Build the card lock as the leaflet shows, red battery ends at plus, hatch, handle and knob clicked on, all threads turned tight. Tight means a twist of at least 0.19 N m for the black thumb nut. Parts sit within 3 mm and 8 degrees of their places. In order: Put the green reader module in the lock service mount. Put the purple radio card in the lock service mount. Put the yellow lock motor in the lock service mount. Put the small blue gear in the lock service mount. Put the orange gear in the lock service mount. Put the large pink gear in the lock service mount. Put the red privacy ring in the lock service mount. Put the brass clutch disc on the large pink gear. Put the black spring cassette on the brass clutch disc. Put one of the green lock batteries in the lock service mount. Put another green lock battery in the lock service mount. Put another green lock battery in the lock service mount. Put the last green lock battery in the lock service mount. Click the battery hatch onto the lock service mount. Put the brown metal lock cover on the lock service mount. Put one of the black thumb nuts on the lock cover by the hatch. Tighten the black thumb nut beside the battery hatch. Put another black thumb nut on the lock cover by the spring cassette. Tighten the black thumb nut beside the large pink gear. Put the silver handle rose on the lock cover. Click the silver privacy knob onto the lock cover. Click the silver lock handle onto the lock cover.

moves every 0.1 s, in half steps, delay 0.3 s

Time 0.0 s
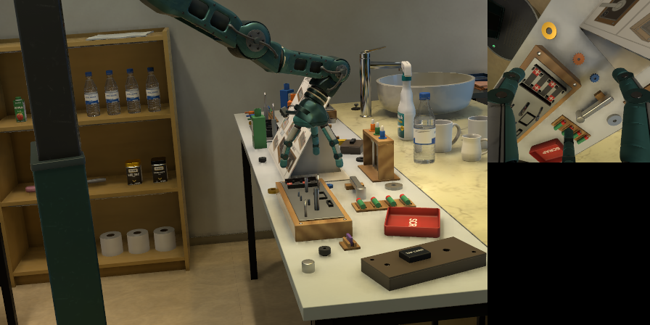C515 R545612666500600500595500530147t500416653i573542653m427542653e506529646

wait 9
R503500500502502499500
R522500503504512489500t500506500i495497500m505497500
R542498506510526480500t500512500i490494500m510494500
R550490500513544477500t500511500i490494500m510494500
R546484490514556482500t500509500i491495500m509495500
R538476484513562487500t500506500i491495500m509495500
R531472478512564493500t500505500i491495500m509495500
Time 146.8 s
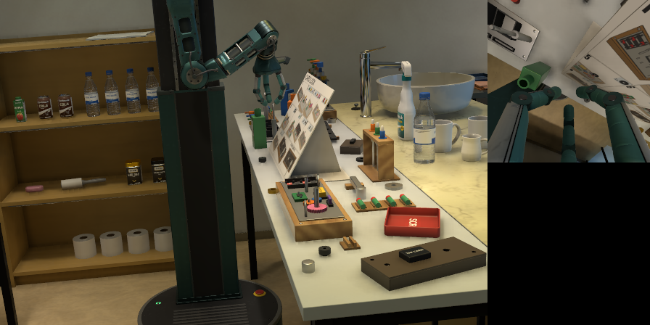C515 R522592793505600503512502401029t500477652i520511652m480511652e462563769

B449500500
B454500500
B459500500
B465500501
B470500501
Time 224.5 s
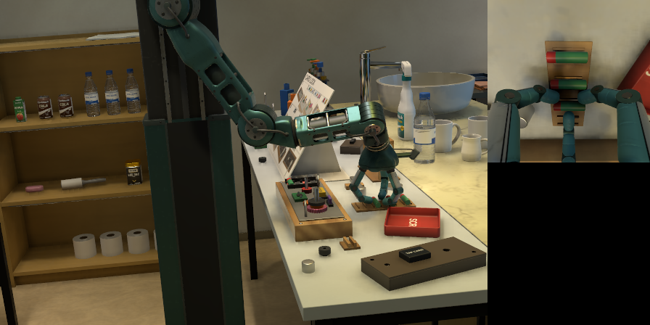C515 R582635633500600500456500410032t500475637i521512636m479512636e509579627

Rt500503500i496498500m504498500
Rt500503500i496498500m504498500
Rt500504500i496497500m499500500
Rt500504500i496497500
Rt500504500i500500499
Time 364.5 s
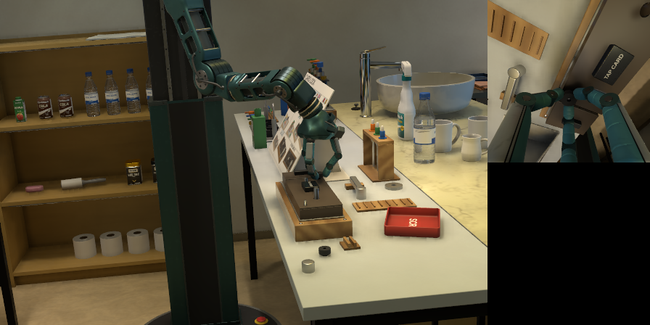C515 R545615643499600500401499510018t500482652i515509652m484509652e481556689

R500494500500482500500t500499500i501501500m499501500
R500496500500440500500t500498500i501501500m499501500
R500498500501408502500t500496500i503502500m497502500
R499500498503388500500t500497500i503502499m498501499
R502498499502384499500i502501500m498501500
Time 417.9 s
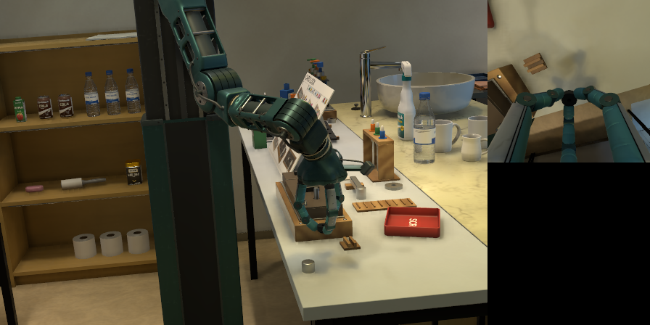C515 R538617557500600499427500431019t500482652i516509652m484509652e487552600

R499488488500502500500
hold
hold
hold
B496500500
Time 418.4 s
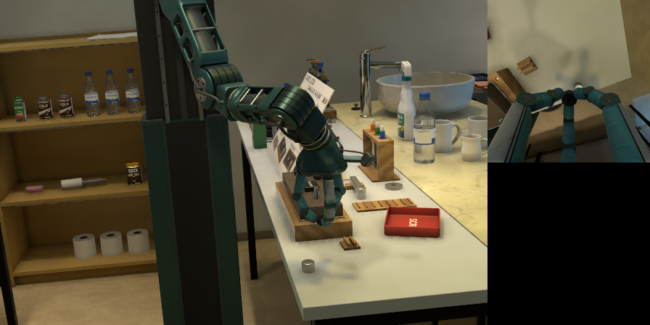C515 R537611550500600500424500435019t500482652i516509652m484509652e488549595

B486500500
B470500499
B456500499
B445500499
B439500499
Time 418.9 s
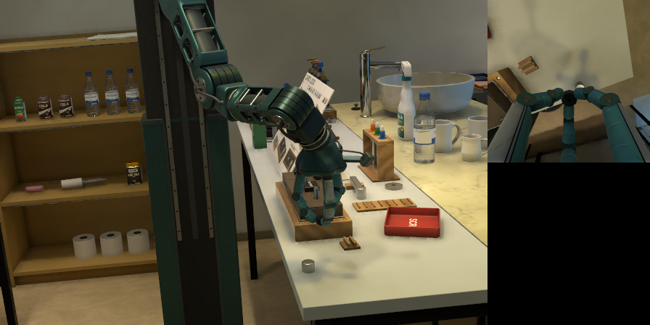C515 R536611553500600500424500435019t500482652i516509652m484509652e488549597

B437500499
B442500499
B451500499
B463500499
B478500499
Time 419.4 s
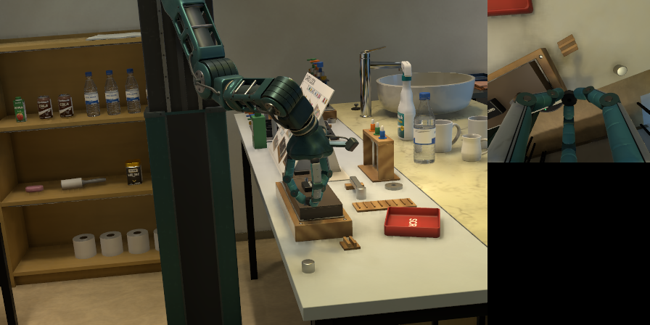C515 R534610583500600500423500436019t500482652i516509652m484509652e486549624

hold
hold
hold
hold
hold
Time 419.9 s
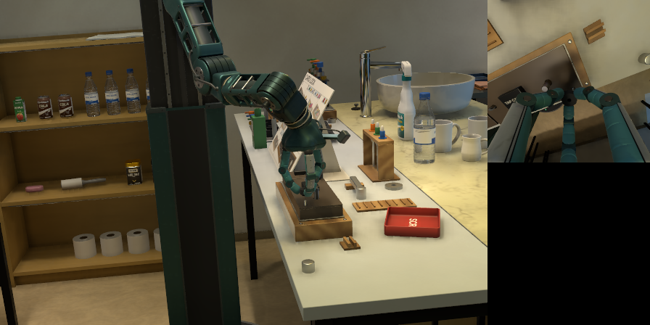C515 R533610596500600499423499436019t500482652i516509652m484509652e484549641

hold
hold
hold
hold
hold
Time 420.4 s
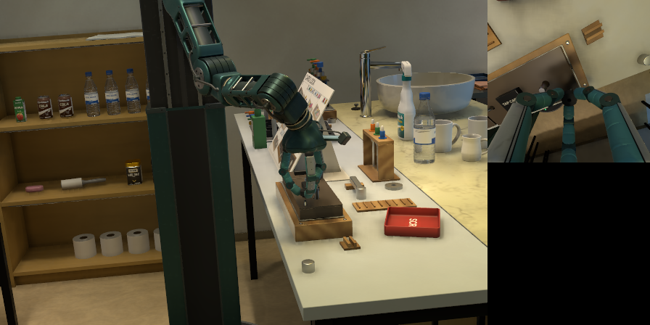C515 R533610596500600500423500436019t500482652i516509652m484509652e484549640

R498500497
R496500495500502500500
hold
hold
hold
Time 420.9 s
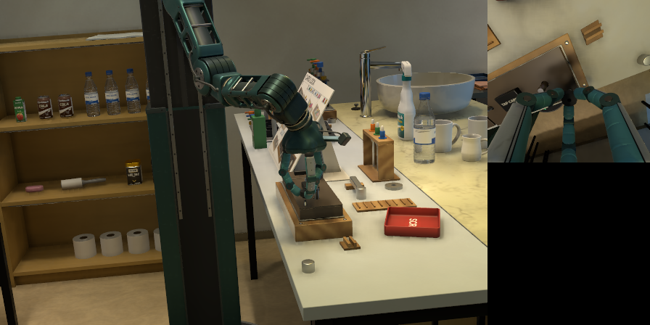C515 R532611595500600500423500436019t500482652i516509652m484509652e484549640

hold
R500498500
R500498500
hold
hold
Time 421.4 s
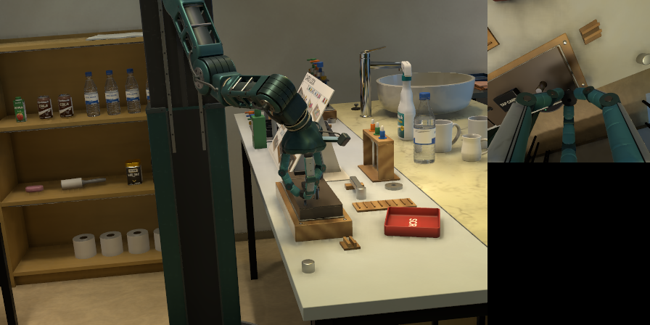C515 R532611594500600500423500437019t500482652i516509652m484509652e484549640

hold
R500502500
R500504500
R500506500
R502506499
R502508499
R500508500
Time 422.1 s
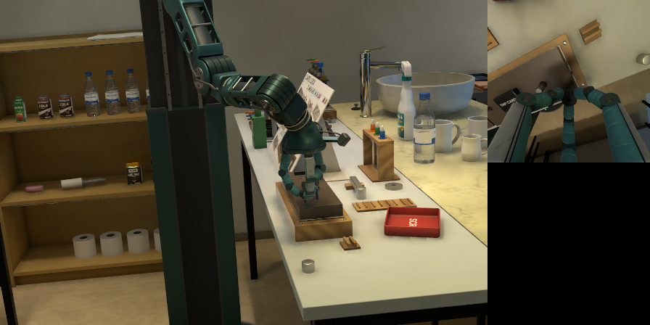C515 R532611594500600500423500437019t500482652i516509652m484509652e484549639

R500508500
R498510501
R498514501t500510495i486493493m512493494
R498516501
R500500500
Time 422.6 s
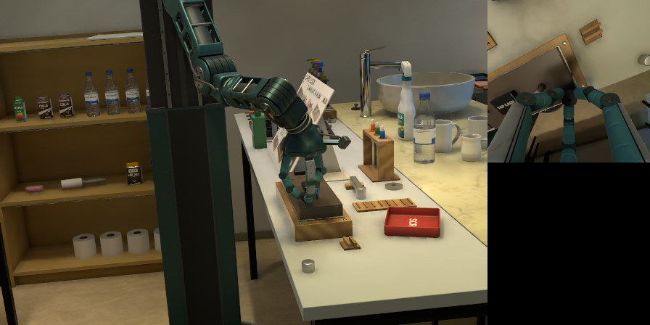C515 R532613594500600500423500437019t500482652i516509652m484509652e485548639

hold
hold
hold
hold
hold
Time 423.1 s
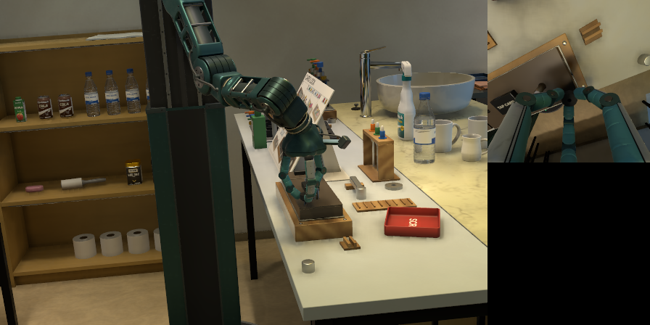C515 R533613594500600500423500437019t500483652i516509652m484509652e485548639

hold
hold
R502504499502500499500
R500508500
R500512500t500509496i486493492
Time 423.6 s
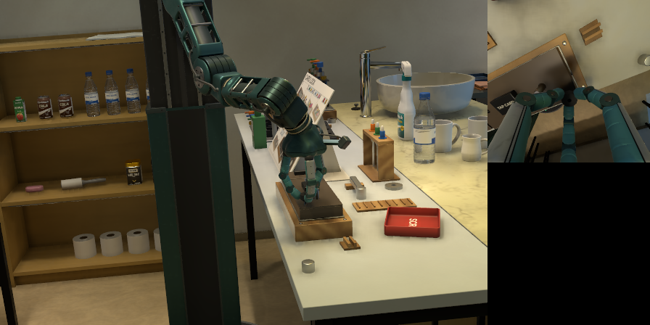C515 R533613594500600500423500437019t500483652i516509652m484509652e485548639

R500514500i486493492
R502500499i486493493m512494495
Ri486494493
Ri486494493m513493494
Ri486494493m513493494
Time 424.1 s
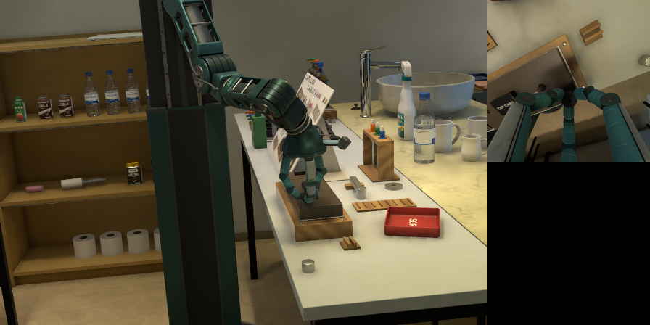C515 R533613594501600500423501437019t500483651i516509652m484509651e485548638

Ri486494493
Ri486494493
R500500500i486494493
R500494500498500501500i486494493m513493494
R498490501i486494493m513493494
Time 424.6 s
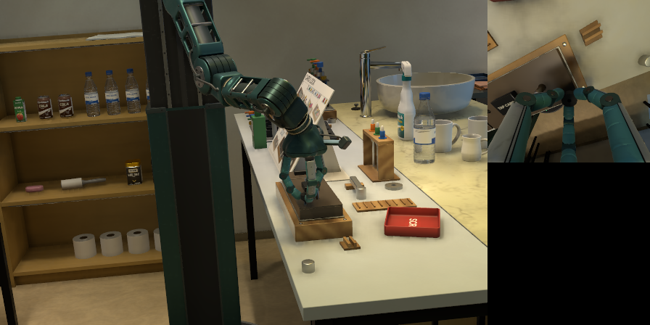C515 R533613594500600500423501437019t500483652i516509652m484509652e485548638

Ri486494493
R500496500i486494493
Ri486494493m513493493
Ri486494493m513493493
Ri486494493m513493493
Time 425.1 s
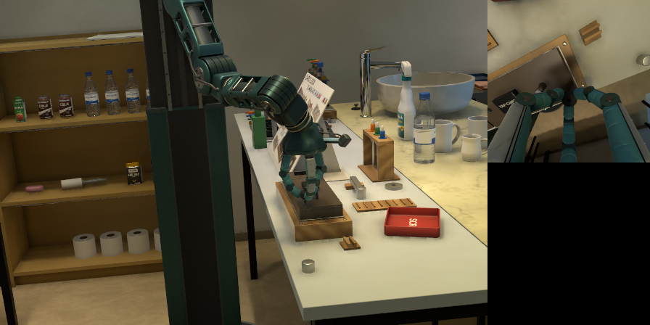C515 R533611594500600500423500437019t500483652i516509652m484509652e485549639

Ri486494493
Ri486494493
Ri486494493
R497500500i486494493
R496504501i486494493
R497508502i486494493
R498510501i486494493
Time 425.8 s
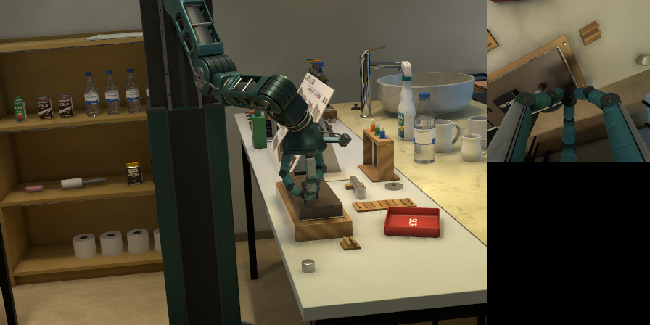C515 R533611594500600500423500437019t500483652i516509652m484509652e485548639

R500510500i486494493m513493493
R500508500i486494493m513493493
R500510500i486495493m513493494
R500500500i486495493m513494494
Ri486495494m513493494
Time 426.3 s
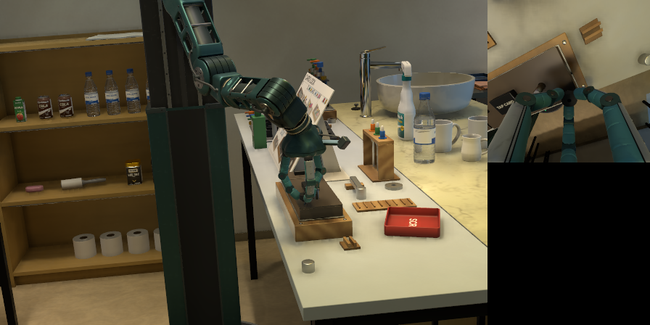C515 R532613594500600500423500437019t500483652i516509652m484509652e484549639

Ri486495493
Ri486495493m514493493
Ri486495493m514493493
Ri486495493m514493493
Ri486495493m514493493
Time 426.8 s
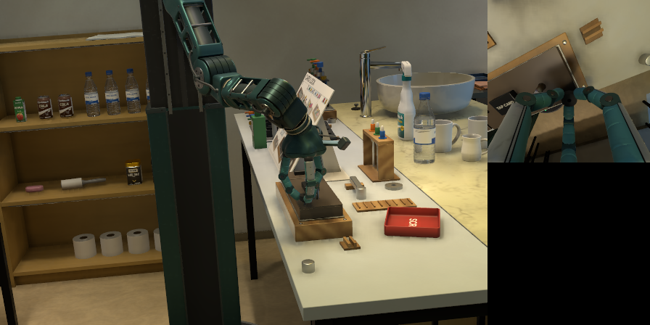C515 R532613594500600500423500437019t500483652i516509652m484509652e484549639

R499500498503500500500i486495493m514493493
R499502498i486495493m514493493
R499506498i486495493m514493493
R500508500i486495493m514493493
R500510500i486495493m514493493
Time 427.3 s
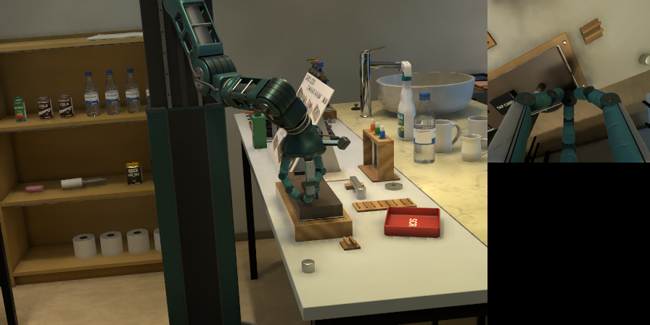C515 R532613594500600500423500437019t500483652i516509652m484509652e485548639

R500510500i486495493m514493493
R499510498i486495493m514493493
R499510498i486495494m514493493
R500500500i486496494m514493493
R499500498i487496494m513493493
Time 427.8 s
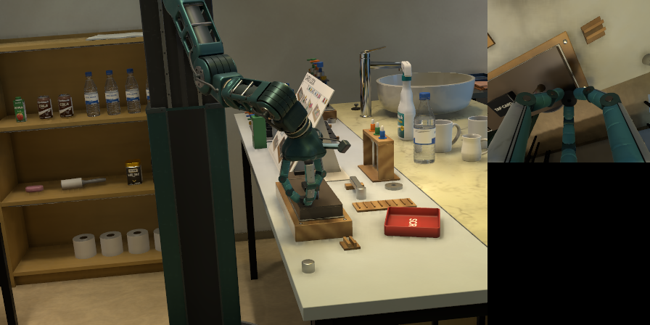C515 R532615594500600501423501437019t500482652i515509651m484509652e485548638

Ri486495494m514493493
Ri486495494m514493493
Ri486496494m514493493
Ri486496494m514493493
Ri485495493m514493493
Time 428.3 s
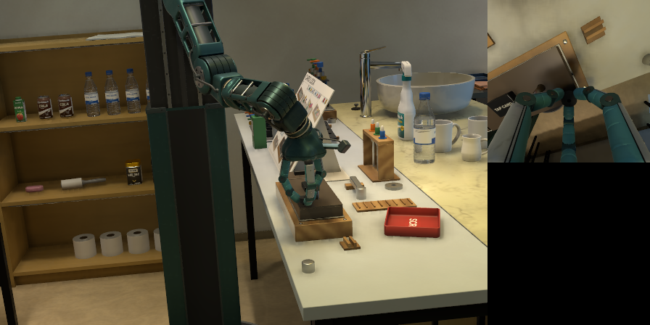C515 R532615594500600501423501437019t500482652i515509652m484509652e485548639

R499502498500512500500t500515492i479491488m521489487
R499502498500528500500t500516491i478490487m522488486
R499500498500556500500i478491487m522488486
R499500498498582501500t500516492i478491487m522488486
R499500498498600501500i478491487m522488486
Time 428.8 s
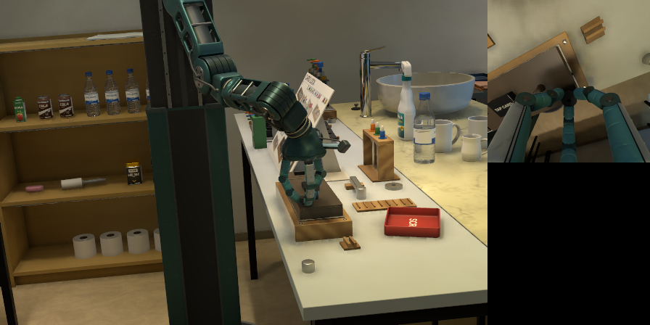C515 R532615594500600501421500439019t500483652i515509651m484509652e484548639

R500500500500604500500i478491488m523488486
R498500501500604500500i478491488m523488486
R498500501498604501500t500514493i480492489m520489488
R500500500498588501500t500507497i491496496m510495495
R500500500500562500500t500499500i499500500m500500501
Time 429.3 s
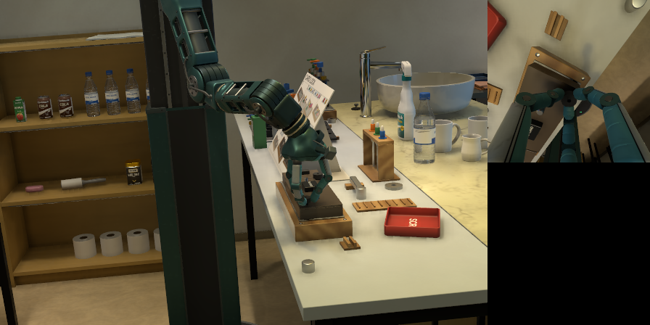C515 R532615594499600501400499504018t500483651i515509651m484509652e479555650

R501498502500522500500i501500500m499500500
R501496502500486500500t500498500i501501500m499501500
R500496500500444500500t500498499i501501499m499501499
R498498501500408500500t500497499i502501499m498501499
R500498500502388499500t500498500
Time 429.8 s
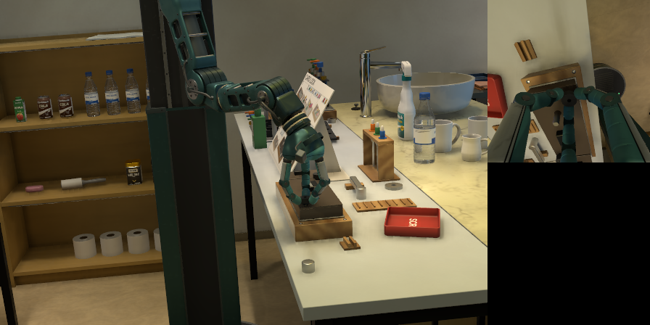C515 R532614594500600501422499562022t500481652i517510652m482510653e478558656

R502498499500382497500m498501500
R500498497500382497500
R500500497502382499500t500499501i501501501
R500500497502382499500t500498501i502501501
R502500499502382499500t500499501i501501501m499500501
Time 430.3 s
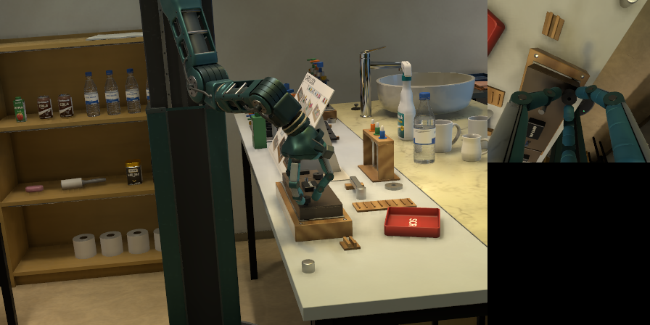C515 R532614594499600501400499491027t500478651i519511651m480511652e480554648

R500500500502382499500t500504501i497498501m503498501
R500498500500382500500i496498500
R501500502502404499500t500505500i495497500m504497500
R501504502502434499500t500501500i495497500m505497500
R500506500500476500500t500506497i495497497m506497497
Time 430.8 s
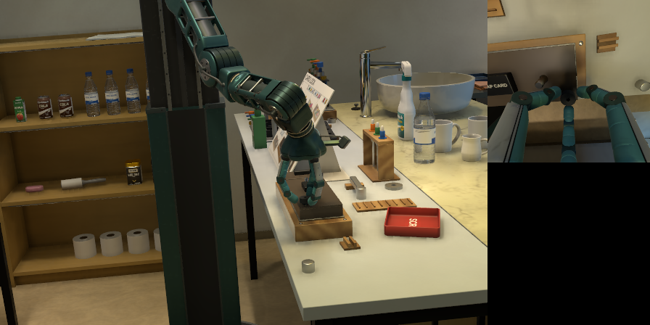C515 R532614594500600501458500409029t500478653i520512653m480512653e490542632

R500504500500514500500t500513494i487493492m514492492
R500502500498556501500t500519490i481489487m521488486
R499502498498592501500t500519491i480488488m522487486
R499500498500612500500t500518491
R497500500500618500500i481489488
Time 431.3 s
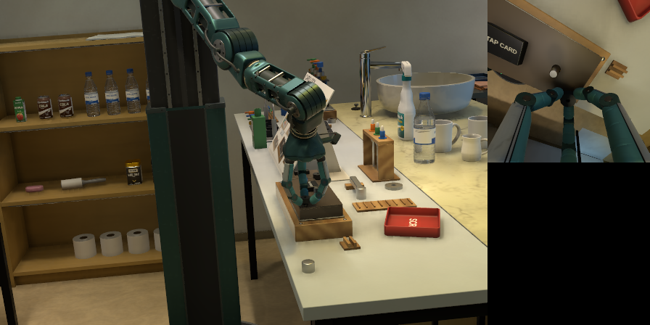C515 R532615594500600501501501400019t500482652i515509652m483510652e497533626

R498500501500618500500m522487486
R498500501500618500500
R498500501498618501500
R500500503498618501500
R500500503498618501500
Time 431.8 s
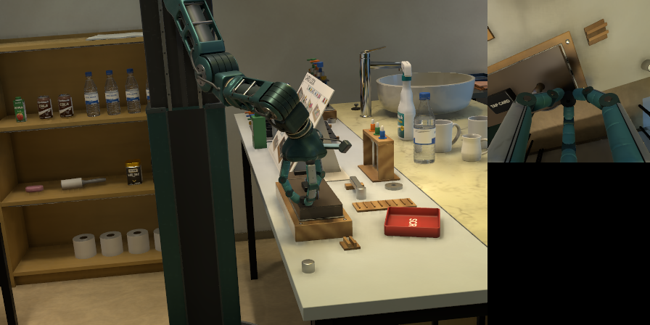C515 R532615594499600501421500439018t500483652i514508651m484509652e485548639

R500500503497614500500t500516492i481490489m521487487
R501500502497596500500t500508497i491495496m511494495
R501498502497568500500t500499500i500500501m500500501
R503498500498528501500i501500500m499500500
R503496500498490501500t500499499i501501499m499501499
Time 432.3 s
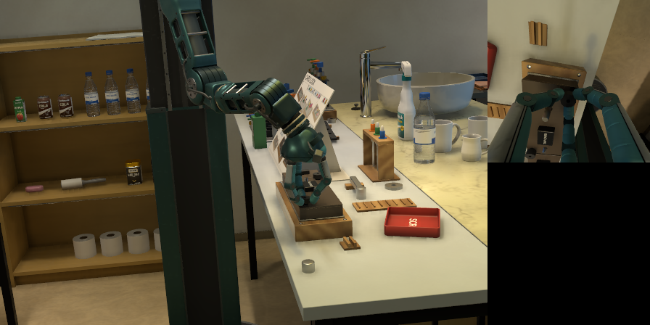C515 R532615594499600502407499537018t500483652i514508651m484509652e478557654

R503496500500448500500t500499500i501501499m499501499
R500496500500412500500t500497500i501501499m497501500
R499498498500390500500t500496500i502501499
R499498498500382497500t500497500m498501500
R500500497502382499500
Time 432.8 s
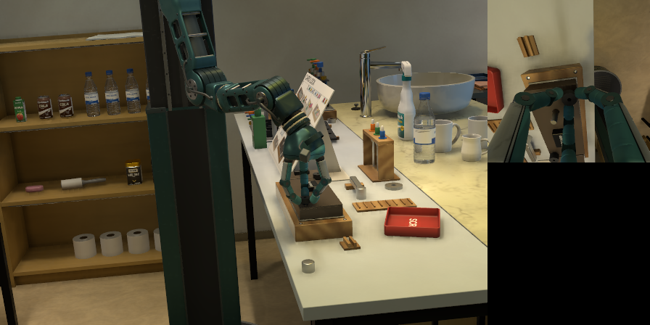C515 R532614594500600501413499549024t500480652i518510652m482510652e478557656

R502500499502382499500t500499500i501501501
R502500499502382499500i502501501m499501500
R502500499500382497500m500500501
R502498499500382497500t500504500i497498500m504498500
R500498500500382500500
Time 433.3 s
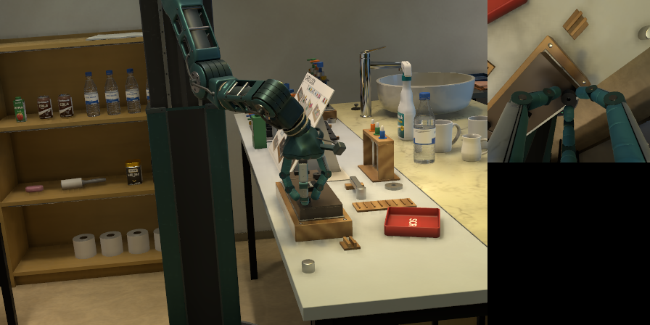C515 R532614594499600501412500453029t500476652i520511651m480512652e483550642

R501500502500400500500t500504500m505497499
R501504502500430500500t500499500i497498500m504498500
R500506503500462500500i497498500m500500501
R500504500500484500500i497498500m499500500
Rt500504499i497498498m505497497
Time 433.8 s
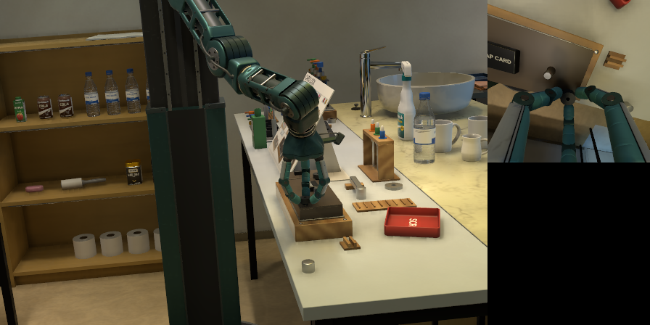C515 R532614594500600500492500400024t500479652i518510652m483510652e495536628

R500500500t500511496i489493494m514492493
Rt500517492i481489488m521488487
Rt500511495i485492492m516491491
Rm516491491
R500498500500510500500
